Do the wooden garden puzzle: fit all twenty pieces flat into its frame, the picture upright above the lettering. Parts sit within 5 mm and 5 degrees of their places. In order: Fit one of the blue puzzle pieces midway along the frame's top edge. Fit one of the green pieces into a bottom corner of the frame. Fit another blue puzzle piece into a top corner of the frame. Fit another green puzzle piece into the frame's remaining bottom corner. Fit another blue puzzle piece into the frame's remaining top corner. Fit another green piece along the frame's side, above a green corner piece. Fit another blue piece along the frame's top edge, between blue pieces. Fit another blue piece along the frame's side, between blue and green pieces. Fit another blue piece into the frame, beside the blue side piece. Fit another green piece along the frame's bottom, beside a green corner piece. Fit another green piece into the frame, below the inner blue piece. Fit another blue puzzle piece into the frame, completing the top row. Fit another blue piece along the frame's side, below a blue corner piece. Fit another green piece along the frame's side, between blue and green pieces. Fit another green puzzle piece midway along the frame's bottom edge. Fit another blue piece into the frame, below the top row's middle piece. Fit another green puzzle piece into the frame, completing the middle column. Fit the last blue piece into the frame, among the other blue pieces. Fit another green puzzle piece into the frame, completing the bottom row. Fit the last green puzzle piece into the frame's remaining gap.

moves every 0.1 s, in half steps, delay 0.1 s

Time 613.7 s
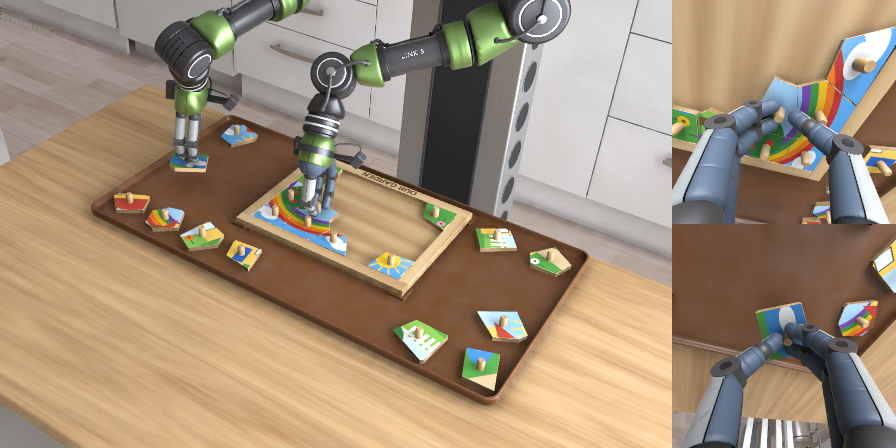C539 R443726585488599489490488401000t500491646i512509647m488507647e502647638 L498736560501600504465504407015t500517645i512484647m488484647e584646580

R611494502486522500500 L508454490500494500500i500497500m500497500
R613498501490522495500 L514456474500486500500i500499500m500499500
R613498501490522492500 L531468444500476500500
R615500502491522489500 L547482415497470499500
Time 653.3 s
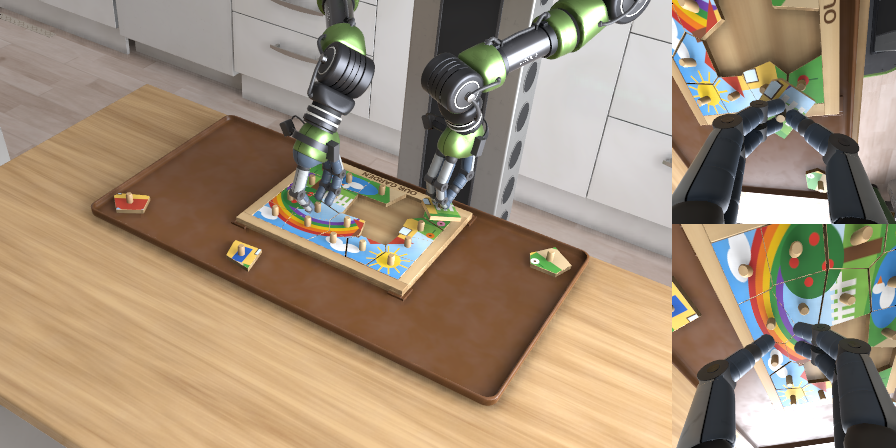C539 R492728554503600501568497573020t500481645i512518647m488518647e503647649 L551726556484598490559518579001t500510646i512492647m488492647e617644596

R313500530499526503500 L429498522531350515500
R311498532500526504500 L429498522530350514500
R308498531500526504500 L430498521530350514500
R308498531500526504500 L430498521530350514500
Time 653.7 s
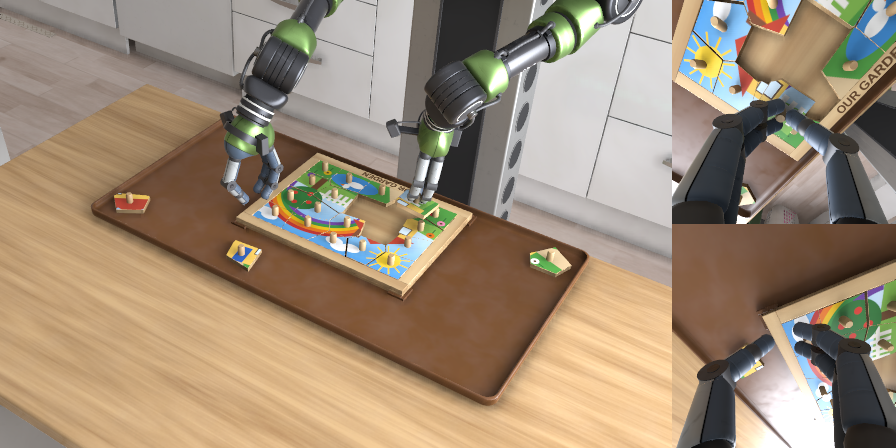C539 R463728558503600501577497563020t500481645i512518647m488518647e505647645 L540726559485599492483505598001t500510646i512492647m488492647e616644596

R309498533500526504500 L430498521529350512500
R318498532500526504500 L433500522526356507500
R328498528500524504500 L436502520523362499500
R347502525500522504500 L440510517519376493500
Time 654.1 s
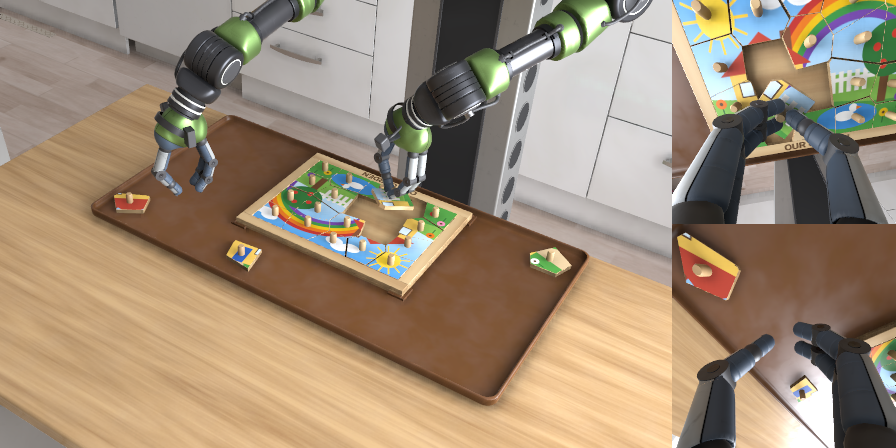C539 R434728562502600500586498552020t500481645i512518647m488518647e500647635 L530726562488599495419493558001t500510646i512492647m488492647e621643595

R367506522500520504500 L442520516516390487500
R393512519500518504500 L443528515511408484500
R425522513499516503500 L452534514508432483500
R453524509499512503500 L464530511505456485500
